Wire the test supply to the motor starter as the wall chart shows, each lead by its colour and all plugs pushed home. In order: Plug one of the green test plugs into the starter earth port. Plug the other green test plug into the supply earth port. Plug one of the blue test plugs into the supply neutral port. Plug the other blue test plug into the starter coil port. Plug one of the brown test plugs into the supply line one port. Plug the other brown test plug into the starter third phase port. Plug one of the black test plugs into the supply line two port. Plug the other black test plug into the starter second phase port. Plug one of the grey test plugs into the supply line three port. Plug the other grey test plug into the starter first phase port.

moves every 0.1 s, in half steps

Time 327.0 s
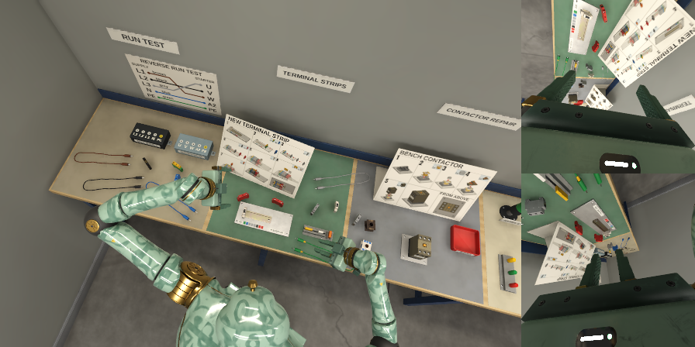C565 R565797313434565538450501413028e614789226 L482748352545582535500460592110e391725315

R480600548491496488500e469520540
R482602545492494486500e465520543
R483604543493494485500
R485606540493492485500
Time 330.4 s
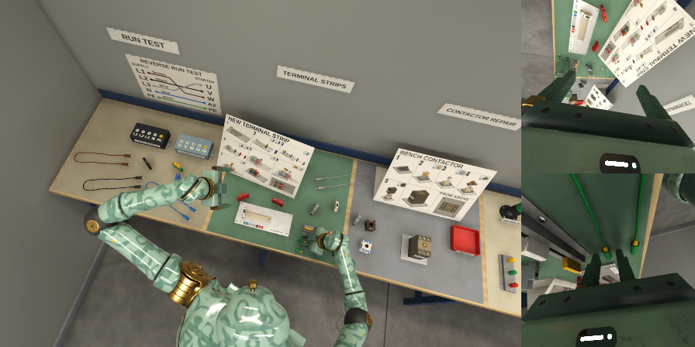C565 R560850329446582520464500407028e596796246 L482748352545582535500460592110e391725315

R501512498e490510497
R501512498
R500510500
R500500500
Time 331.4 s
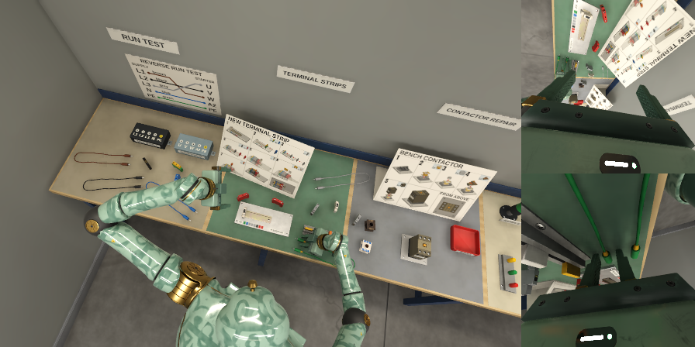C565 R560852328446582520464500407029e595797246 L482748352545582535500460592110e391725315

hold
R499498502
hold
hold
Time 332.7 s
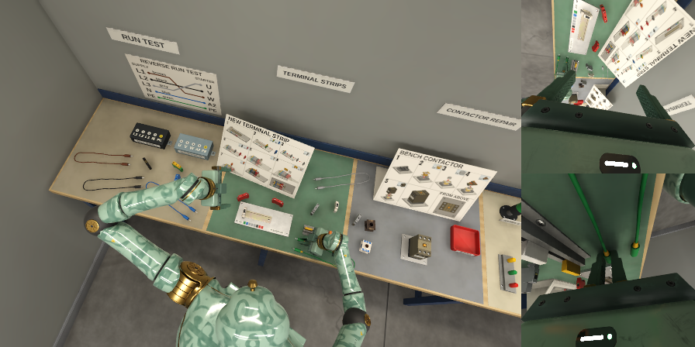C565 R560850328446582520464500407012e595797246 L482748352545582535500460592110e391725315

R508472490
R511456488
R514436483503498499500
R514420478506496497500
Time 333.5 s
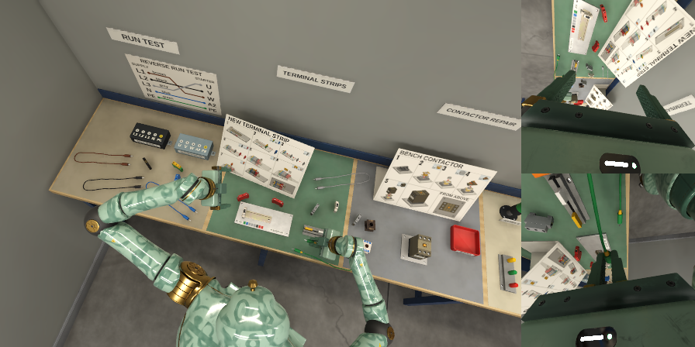C565 R565816320451583527477517404012e610787238 L482748352545582535500460592110e391725315

R495382477529472480500
R490382476531468476500
R485384478532466474500
R482384479532466474500e519438511
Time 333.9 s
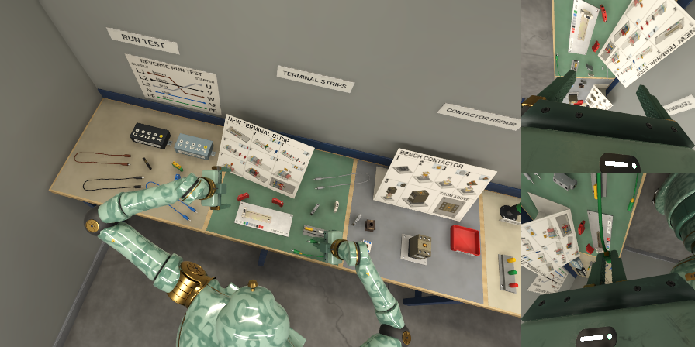C565 R563793316458584535500539408012e618774237 L482748352545582535500460592110e390725315

R478384479531466472500e514434517
R475384479531466469500e512424520
R475384479529466468500e508416523
R473384478530466466500e502410522
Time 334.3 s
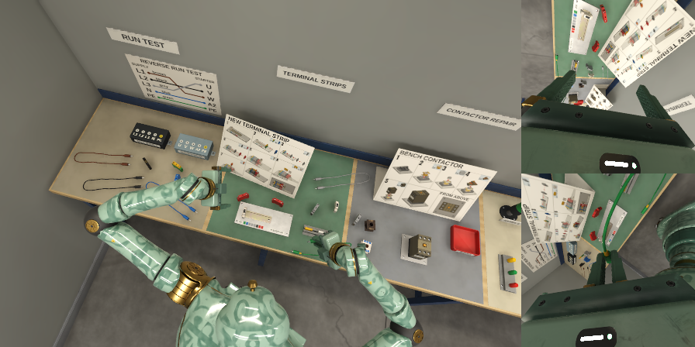C565 R558765311468583547537556426012e620757241 L482748352545582535500460592110e390725315

R473384478529466464500e496402520
R475384479528466461500e492396514
R477384476528464458500e484392509
R480384473527464455500
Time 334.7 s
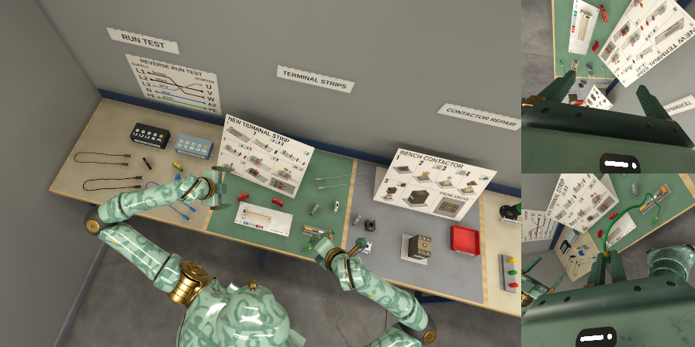C565 R552740306480580557571552453012e619735244 L482748352545582535500460592110e391725315

R488386473523464453500
R494388469522464451500
R505392466522464448500
R516398463521468450500
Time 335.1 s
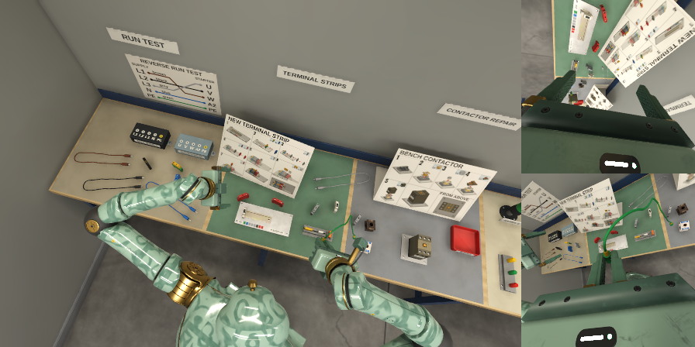C565 R552715299492574566595526482012e614712238 L481748352545582535500460592110e391725315

R523410462516472459500e490444451
R525426466512478466500
R526444473508486473500
R523458478505490482500
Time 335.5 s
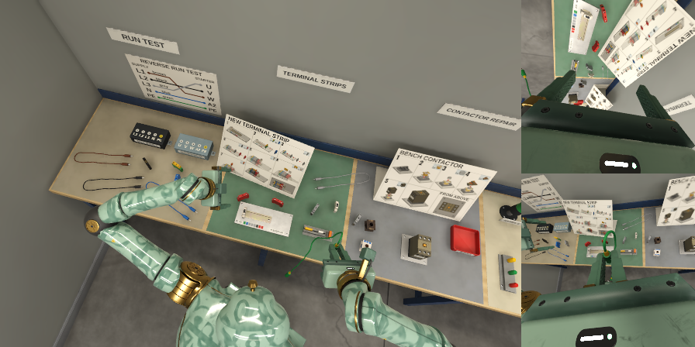C565 R557701292499570572600503498012e612702227 L482748352545582535500460592110e391725315

R517472486503494490500
R511486492
R505494496
hold
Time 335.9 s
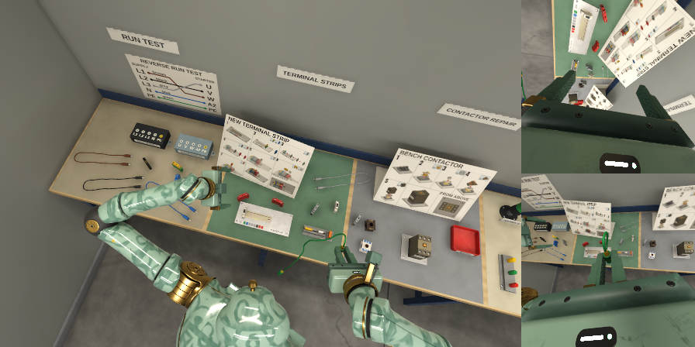C565 R559698290500569572600500500012e613700224 L482748352545582535500460592110e391725315

hold
R500500500
hold
hold
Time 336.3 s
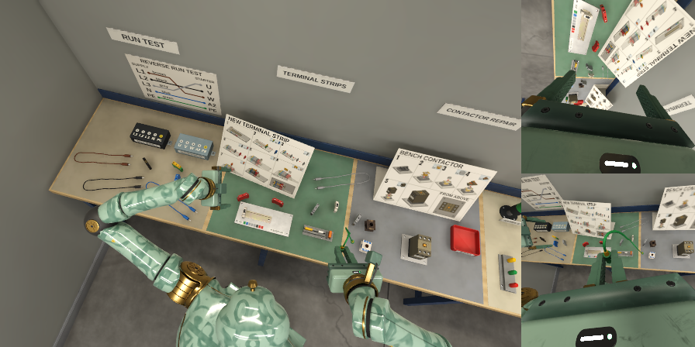C565 R559698290500569572600500500012e613700224 L482748352545582535500460592110e391725315

hold
hold
hold
hold
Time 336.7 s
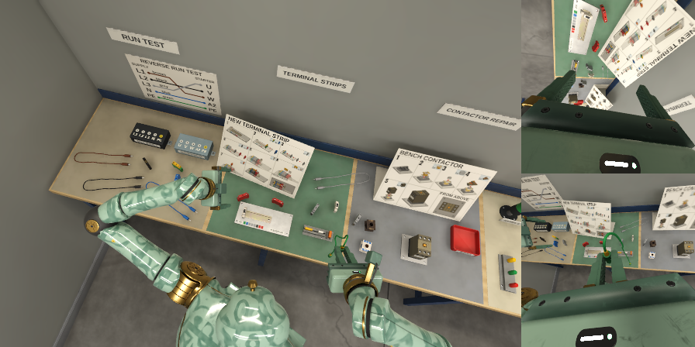C565 R559698290500569572600500500012e613700224 L482748352545582535500460592110e391725315

hold
hold
hold
hold
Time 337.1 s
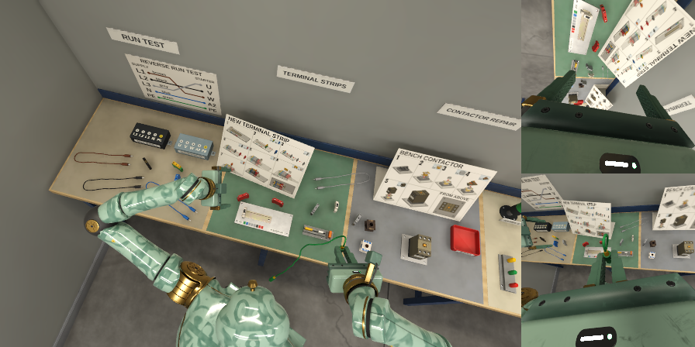C565 R559698290500569572600500500012e613700224 L482748352545582535500460592110e391725315

hold
hold
hold
hold
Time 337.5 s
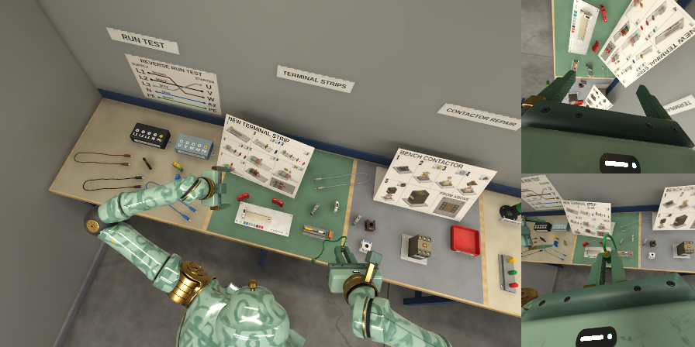C565 R559698290500569572600500500012e613700224 L482748352545582535500460592110e391725315

hold
hold
hold
hold
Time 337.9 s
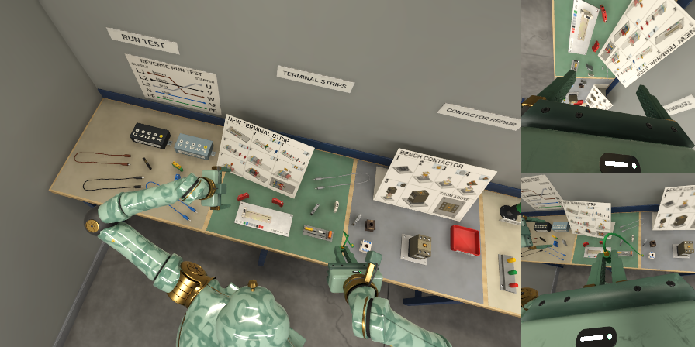C565 R559698290500569572600500500012e613700224 L482748352545582535500460592110e391725315

hold
hold
hold
hold
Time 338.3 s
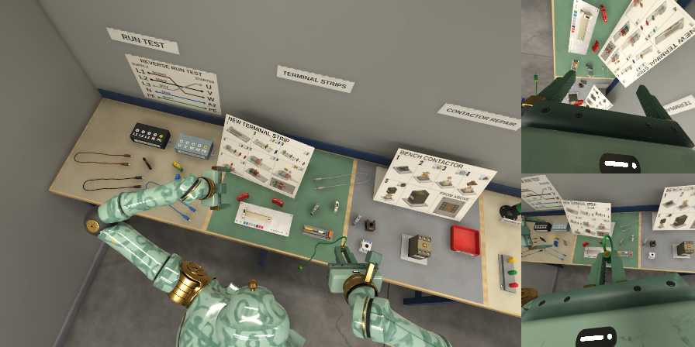C565 R559698290500569572600500500012e613700224 L482748352545582535500460592110e391725315

hold
hold
hold
hold
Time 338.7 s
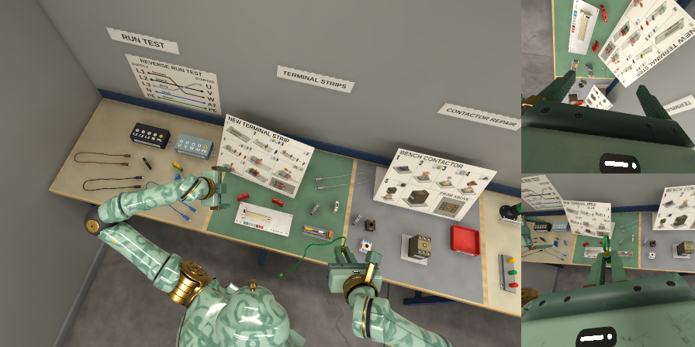C565 R559698290500569572600500500012e613700224 L482748352545582535500460592110e391725315

hold
hold
hold
hold
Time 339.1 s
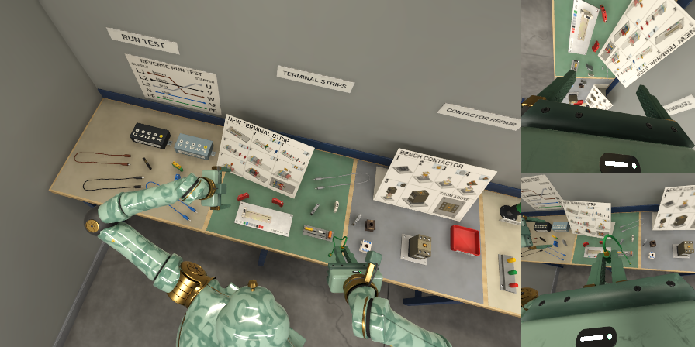C565 R559698290500569572600500500012e613700224 L482748352545582535500460592110e391725315

hold
hold
hold
hold
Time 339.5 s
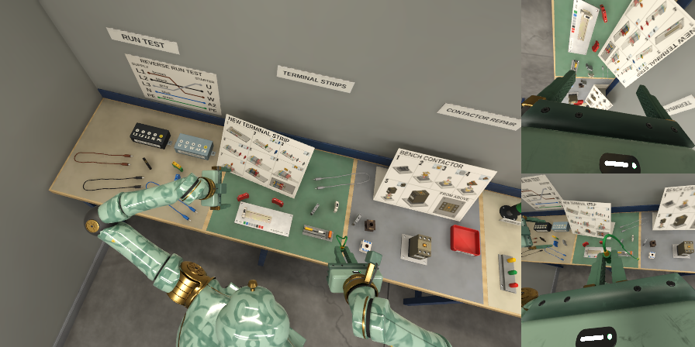C565 R559698290500569572600500500012e613700224 L482748352545582535500460592110e391725315

hold
hold
hold
hold
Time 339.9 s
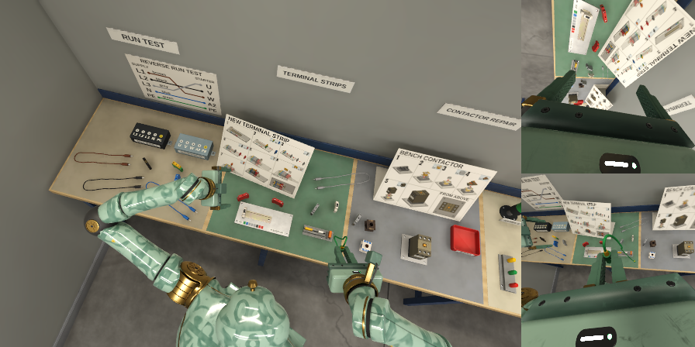C565 R559698290500569572600500500012e613700224 L482748352545582535500460592110e391725315

hold
hold
B500503500
B501507500
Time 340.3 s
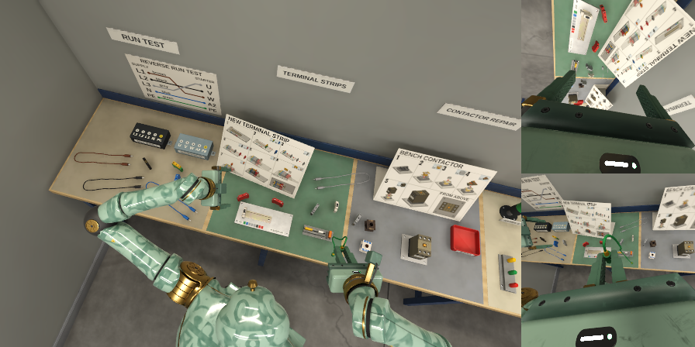C565 R559698290500569572600500500012e612700224 L481748352545582535500460592110e390725315

B501512500
B501518500
B502523500
B502527500
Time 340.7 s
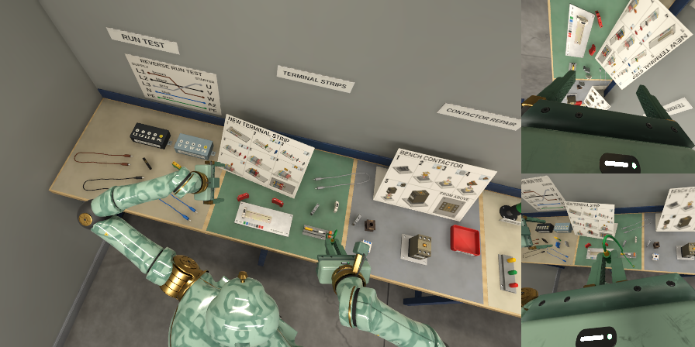C565 R552698296500569572600500500012e607700229 L475748358545582535500460592110e385725320

B503532500
B503536500
B503540500
B503543500
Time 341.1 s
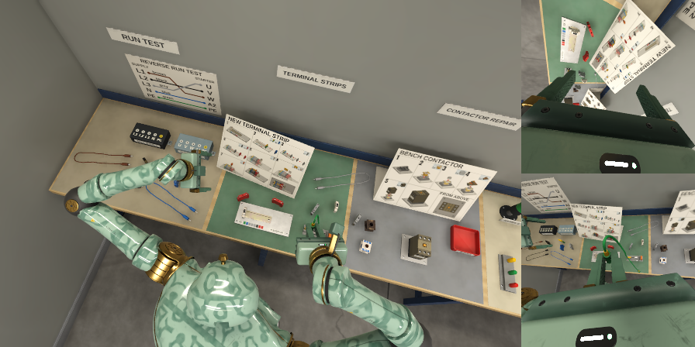C565 R540698307500569572600500500012e595700239 L462748368545582535500460592110e373725330

B504546500
B504549500
B504552499
B504553499
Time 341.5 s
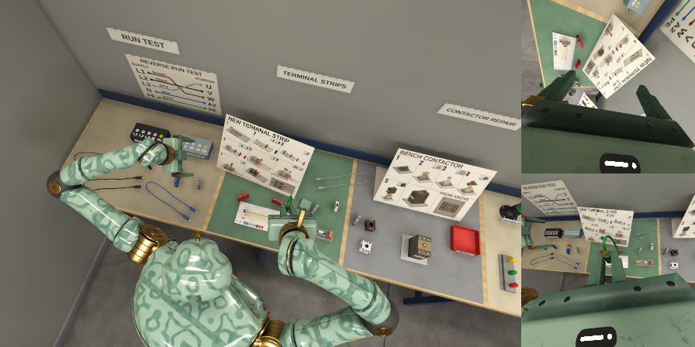C565 R523698321500569572600500500012e578700252 L445748383545582535500460592110e356725344

B505554500
B505555500
B504555500
B504554500
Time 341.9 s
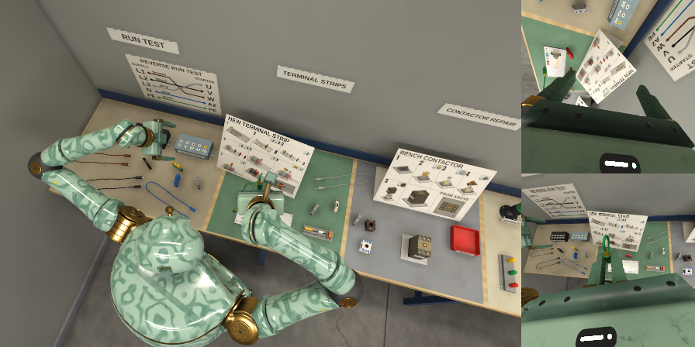C565 R504698336500569572600500500012e560700268 L427748398545582535500460592110e338725359

B504553500
B504553500
B504551500
B504548500
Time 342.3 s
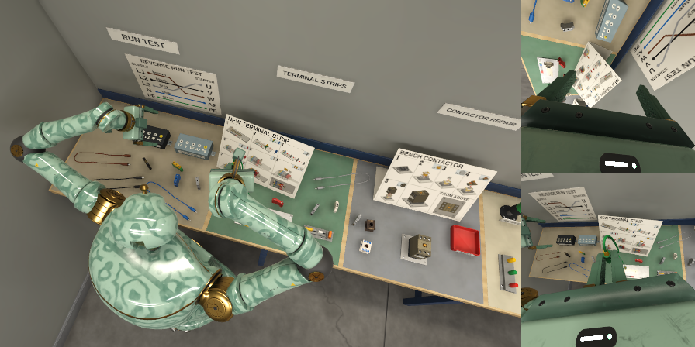C565 R487698351500569572600500500012e542700282 L409748413545582535500460592110e320725374

B504545500
B504542500
B503539500
B503535500
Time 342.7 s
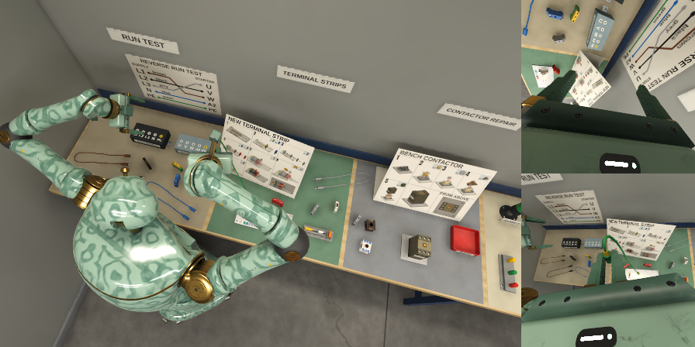C565 R474698361500569572600500500012e528700294 L397748423545582535500460592110e306725386

B503530500
B502526500
B501521500
B501516500
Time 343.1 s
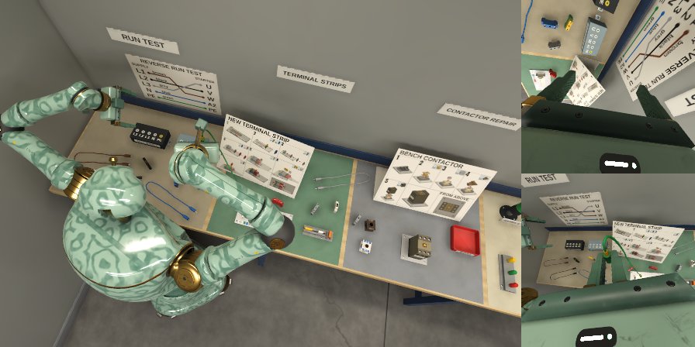C565 R465698369500569572600500500012e519700302 L387748431545582535500460592110e297725393

B501511500
B501506500
hold
hold
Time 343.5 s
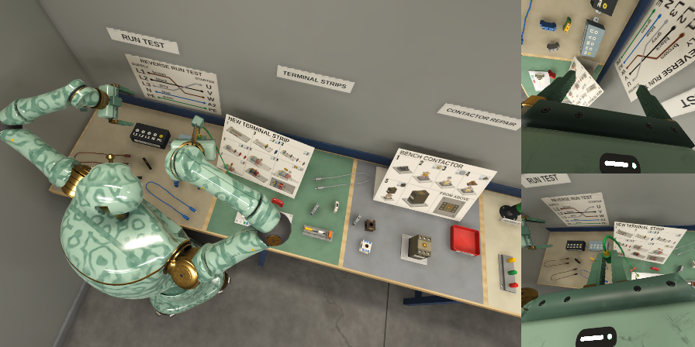C565 R463698371500569572600500500012e516700304 L386748433545582535500460592110e294725395

hold
hold
hold
hold
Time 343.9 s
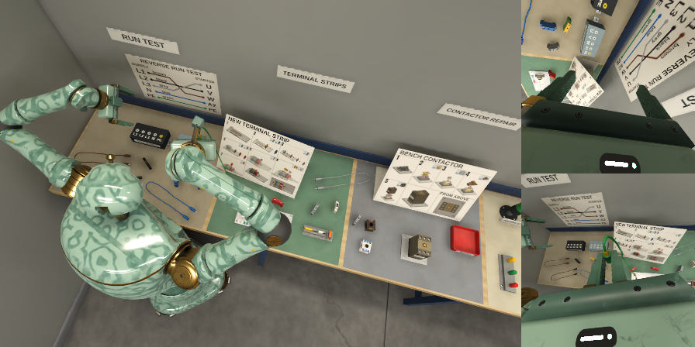C565 R463698371500569572600500500012e516700304 L386748432545582535500460592110e294725395

hold
hold
hold
hold
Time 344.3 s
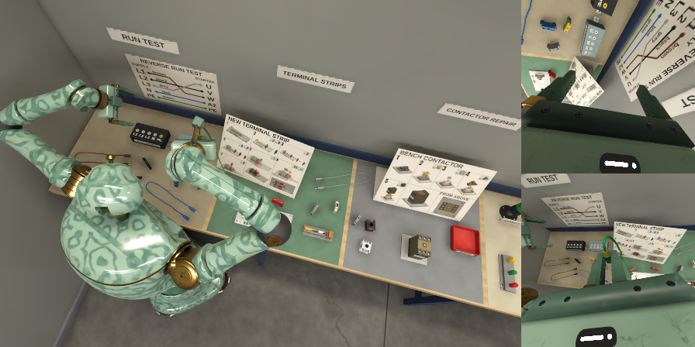C565 R463698371500569572600500500012e516700304 L386748432545582535500460592110e294725395

hold
hold
hold
hold
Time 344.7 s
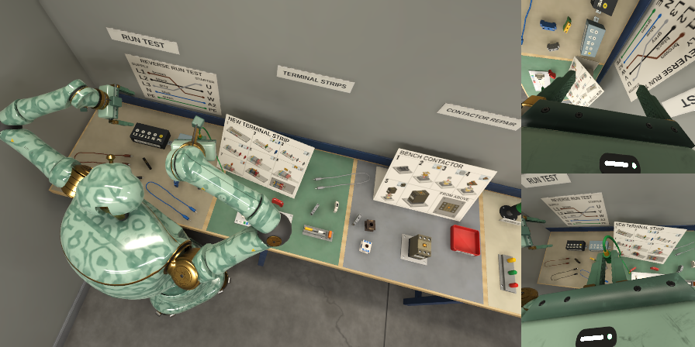C565 R463698371500569572600500500012e516700304 L386748432545582535500460592110e294725395

hold
hold
hold
hold
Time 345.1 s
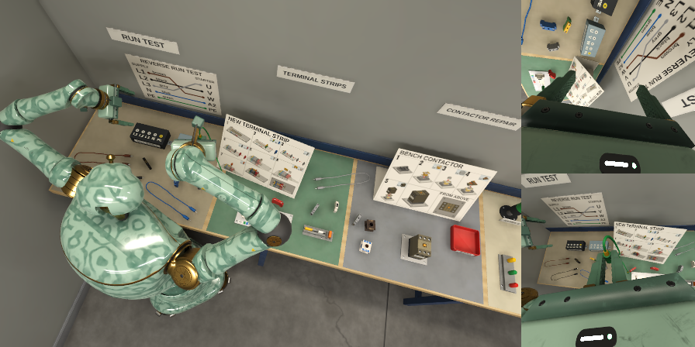C565 R463698371500569572600500500012e516700304 L386748432545582535500460592110e294725395

hold
hold
hold
hold
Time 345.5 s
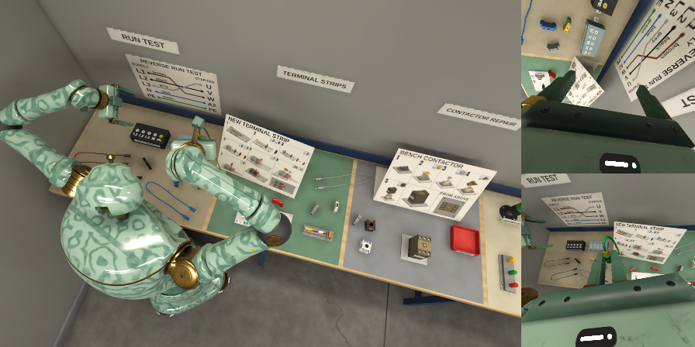C565 R463698371500569572600500500012e516700304 L386748432545582535500460592110e294725395

hold
hold
hold
hold
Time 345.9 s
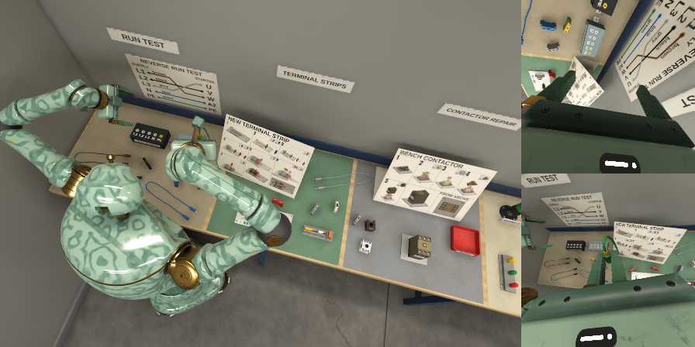C565 R463698371500569572600500500012e516700304 L386748432545582535500460592110e294725395

hold
hold
hold
hold
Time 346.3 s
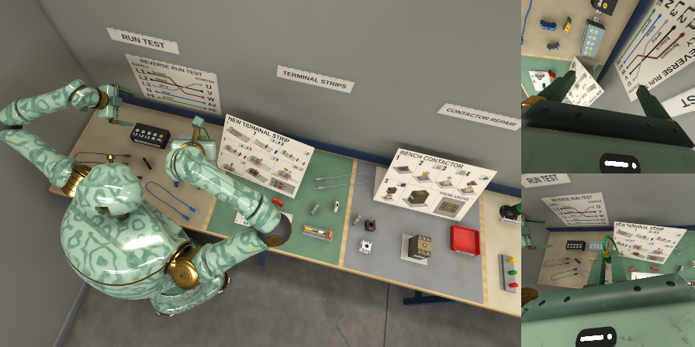C565 R463698371500569572600500500012e516700304 L386748432545582535500460592110e294725395

hold
hold
hold
hold
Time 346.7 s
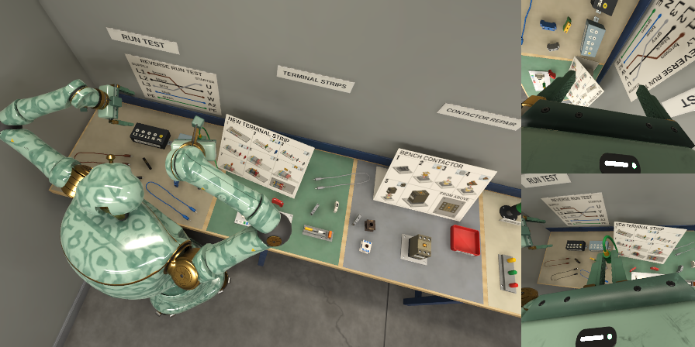C565 R463698371500569572600500500012e516700304 L386748432545582535500460592110e294725395

hold
hold
hold
hold
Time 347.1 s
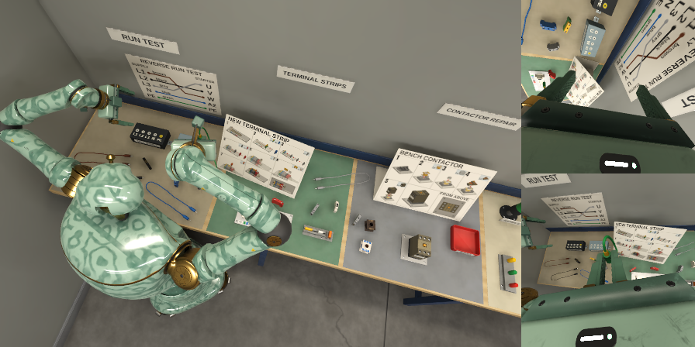C565 R463698371500569572600500500012e516700304 L386748432545582535500460592110e294725395

hold
hold
hold
hold
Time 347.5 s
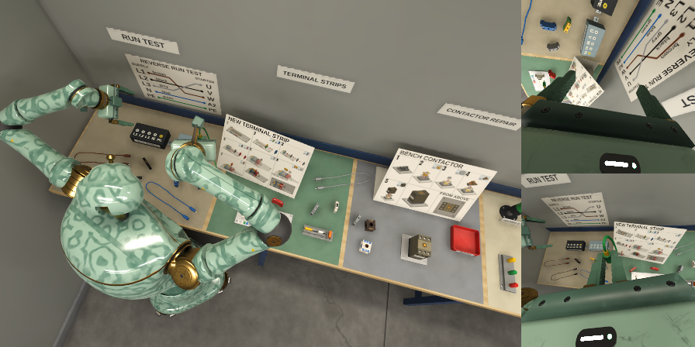C565 R463698371500569572600500500012e516700304 L386748432545582535500460592110e294725395

hold
hold
hold
hold
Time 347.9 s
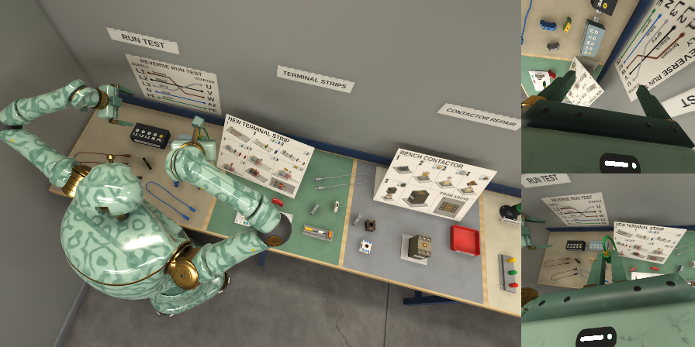C565 R463698371500569572600500500012e516700304 L386748432545582535500460592110e294725395

hold
hold
hold
hold
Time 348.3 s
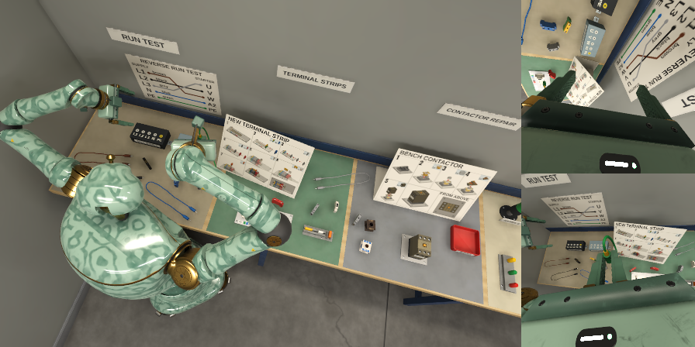C565 R463698371500569572600500500012e516700304 L386748432545582535500460592110e294725395

hold
hold
hold
hold
hold
